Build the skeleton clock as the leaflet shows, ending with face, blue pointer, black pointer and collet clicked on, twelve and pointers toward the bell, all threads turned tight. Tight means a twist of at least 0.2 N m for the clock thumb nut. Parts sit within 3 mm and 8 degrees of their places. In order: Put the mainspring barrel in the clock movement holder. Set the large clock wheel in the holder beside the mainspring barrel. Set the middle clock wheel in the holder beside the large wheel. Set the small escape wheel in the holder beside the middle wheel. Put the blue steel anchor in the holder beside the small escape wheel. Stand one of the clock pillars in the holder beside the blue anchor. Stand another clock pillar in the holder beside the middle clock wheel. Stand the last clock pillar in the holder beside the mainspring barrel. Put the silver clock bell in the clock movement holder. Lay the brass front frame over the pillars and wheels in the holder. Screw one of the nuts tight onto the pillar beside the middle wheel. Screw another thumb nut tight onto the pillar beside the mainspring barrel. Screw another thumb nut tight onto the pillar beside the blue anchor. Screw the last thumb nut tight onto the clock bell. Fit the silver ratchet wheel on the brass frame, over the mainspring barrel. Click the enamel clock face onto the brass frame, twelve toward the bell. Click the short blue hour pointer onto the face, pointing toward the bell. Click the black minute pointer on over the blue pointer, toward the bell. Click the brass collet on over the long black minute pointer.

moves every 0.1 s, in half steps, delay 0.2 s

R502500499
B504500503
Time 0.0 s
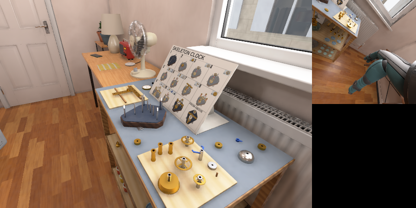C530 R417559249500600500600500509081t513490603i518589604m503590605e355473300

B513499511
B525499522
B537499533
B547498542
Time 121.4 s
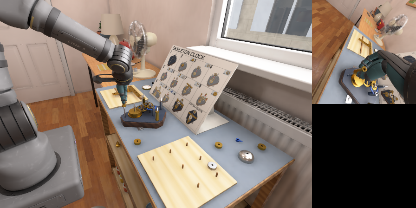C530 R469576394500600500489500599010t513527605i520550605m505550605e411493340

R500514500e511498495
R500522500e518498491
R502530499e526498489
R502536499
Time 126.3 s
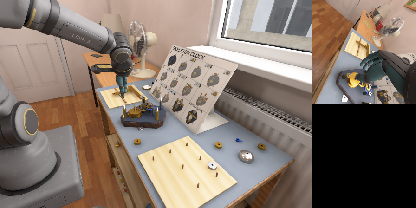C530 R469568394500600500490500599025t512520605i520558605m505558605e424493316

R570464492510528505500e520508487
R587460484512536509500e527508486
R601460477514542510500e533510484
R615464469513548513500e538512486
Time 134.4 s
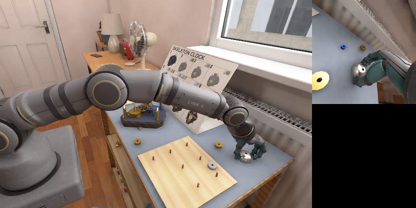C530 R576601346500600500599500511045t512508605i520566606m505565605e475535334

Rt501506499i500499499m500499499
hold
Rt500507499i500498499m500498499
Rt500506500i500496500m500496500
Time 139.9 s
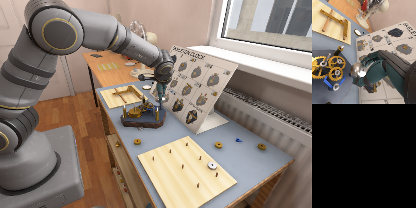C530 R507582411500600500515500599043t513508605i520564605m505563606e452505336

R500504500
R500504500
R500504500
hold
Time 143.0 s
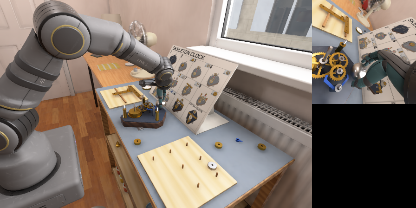C530 R507587412500600500515500599060t513501605i520574606m505573606e455507337

Rt500501500
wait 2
R502496499
R502486499
R502472499
R499460498
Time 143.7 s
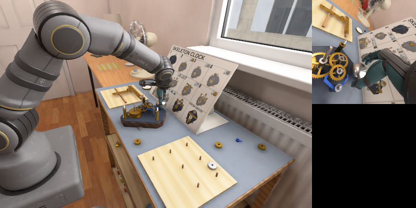C530 R507587412500600500515500599063t512502605i520576605m505577605e455507337

R499452498
R500456500
R502462499
hold
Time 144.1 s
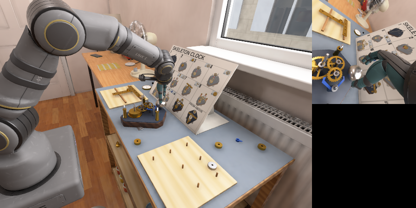C530 R507581412500600500515500599063t512502605i520576605m505577605e453505337

hold
R500496500
hold
hold
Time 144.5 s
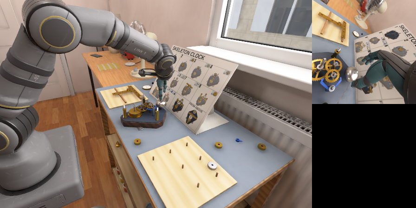C530 R507577412500600500515500599063t512502605i520576605m505577605e451504336

hold
Ri500501500
Rt500497500i499504500m500502500
Rt500493500i499508500m500506501
Rt500490499i498509499m499510500
Rt500491499i498508499m498510500
Ri499505499
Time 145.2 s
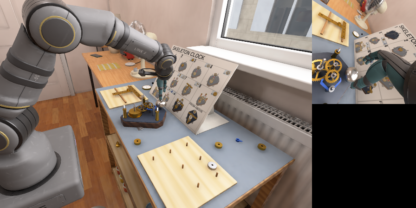C530 R507577412500600500515500599072t512497605i519583606m505581606e451504337

Rm499504500
hold
hold
R492492510500496500500t500509501i500495501m500494500
R481488523500492500500t500515501i500489501m500488500
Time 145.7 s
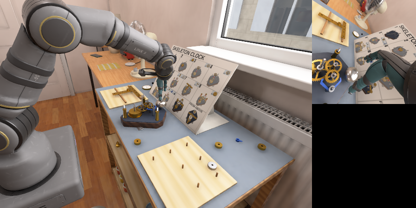C530 R507577412500600500515500599081t513490603i518589604m503590605e451504337

R461488548500484500500t500515501i500488501
R445492567500478500500t500512500i500488500m500489500
R427498587500470500500t500512500i500489500m500488500
R416504599500466500500t500506500i500489500m500488500
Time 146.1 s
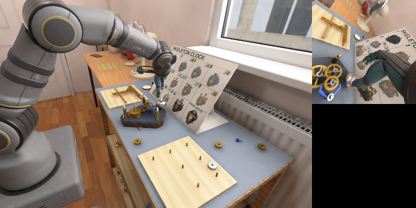C530 R504576416500600500510500600062t513504605i518578606m503579605e451504338

R411510607500464500500t500506500i500496500m500490500
R409512608500462500500i500495500
R409516608500462500500i500498500m500500499
R409518608502462499500t500505499i500495499m500499499
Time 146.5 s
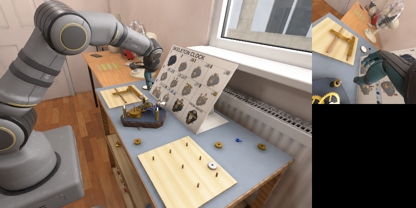C530 R490577433500600500491500600041t513513605i518567606m503566606e452507345

R411524607502464499500t500499500i500499500m500499500
R413526603502464499500t500503499i500497499m500497500
R420530594500468500500t500499500i500500501m500499500
R428532585501472502500i499500500
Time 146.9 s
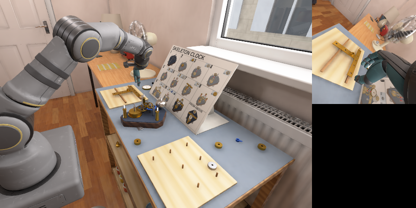C530 R475580451500600499469501595036t513515604i518564605m503564605e453514357

R446534564503478501500i500501500
R464536544503484501500
R481530523
R492526510
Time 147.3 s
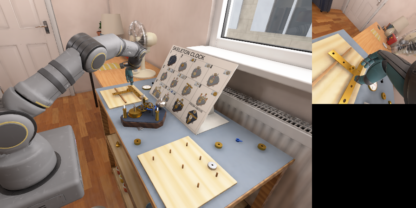C530 R464585464500600500455500589036t513515604i517563605m503563605e452525369

R498518501
R499512498
R502506499
R502502499
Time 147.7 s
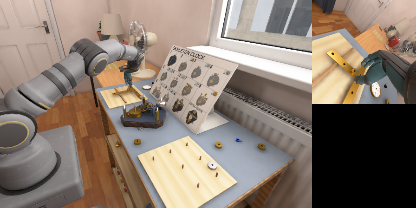C530 R462590466500600500452500588036t513515604i518564605m503563605e451529372

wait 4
R501498497
hold
hold
hold
R497512495
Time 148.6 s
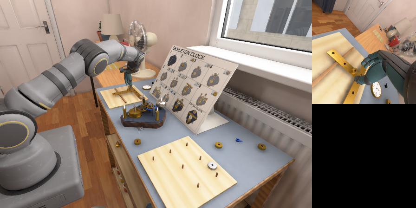C530 R462590466500600500453500588036t513515604i518564605m503563605e451529372

R491526494
R491536494
R495538496
R498534497500498500500
R501526497
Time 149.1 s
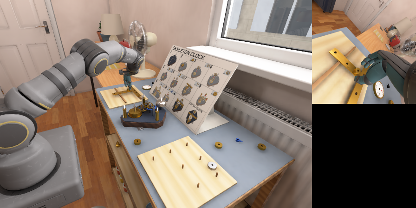C530 R461594466500600500453500588036t513515604i518564605m503563605e452529372

R501518497
R501512497
hold
R500502500
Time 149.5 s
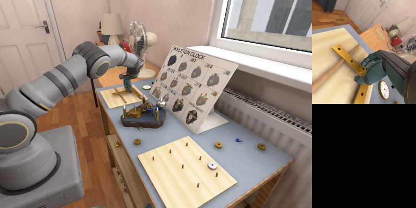C530 R461599466500600500452500588036t513515604i518564605m503563605e453531372

hold
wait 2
R499496498
R498494497i500500501
hold
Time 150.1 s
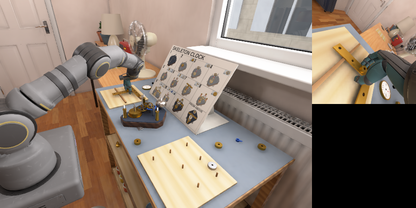C530 R461600466500600500452500588036t513515604i518563605m503563605e453531372

hold
hold
Ri500500499
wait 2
Rt500505500i500495500m500496500
Ri500496500
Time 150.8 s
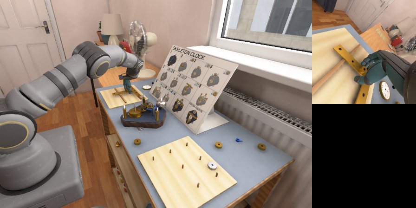C530 R460599465500600500452500588036t513515604i518563605m503563605e453531372

Ri500496500m500496500
Rt500504500i500496500m500496500
Ri500496500m500496500
Rt500503500i500496500m500496500
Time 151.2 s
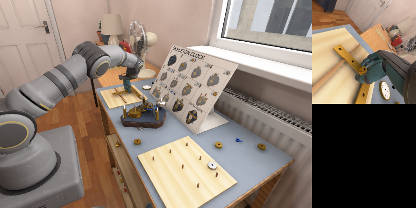C530 R460599465500600500452500588027t513519604i518559605m503559605e453531372

Rt500504500i500496500m500496500
Rt500504500i500501500m500496500
Rt500504500m500498500
Rt500504499i500496499
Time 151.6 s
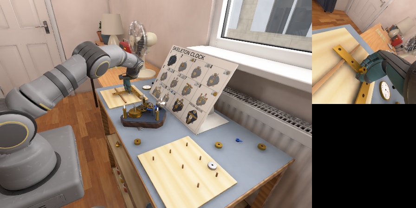C530 R460599465500600500452500588020t513523604i518555605m503555605e453531372

Rt501510497i500492498m500497498
Rt501515495i499489497m500495498
hold
Rt501515495i499490497m500494498
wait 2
R502482499
R502468496
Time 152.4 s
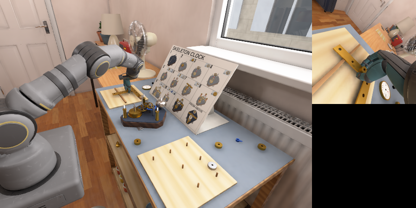C530 R460599465500600500452500588017t513525604i517554605m503555605e453531372

R507448484
R514434466
R524424440
R536422417
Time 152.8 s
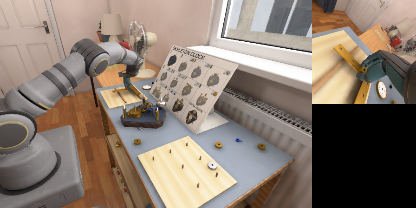C530 R461594464500600500452500588017t513525604i517554605m503554605e452529371

R541426399
R546434389
R548440383
R550446380
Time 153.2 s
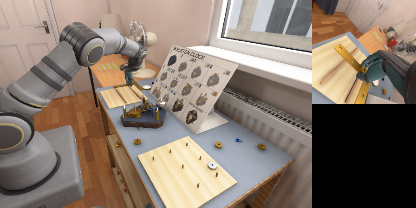C530 R466582451500600501452499588017t513525604i517554605m503554605e454518361

R551452377
R550456375
R550462375
R549466378
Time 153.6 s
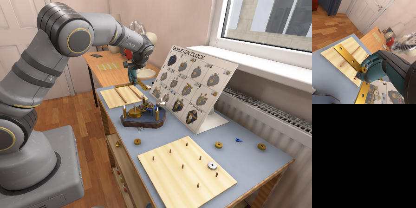C530 R475574432500600501452499588017t513525604i517554605m503554605e453508346

R547474386
R541480399
R533494421
R525504445
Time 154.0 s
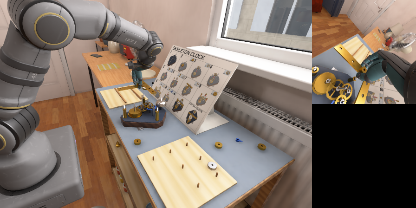C530 R482568412500600501452499588017t513525604i517554605m503554605e449502335

R513514468
R507516484
R503514493t500514496m501494498
R502510499
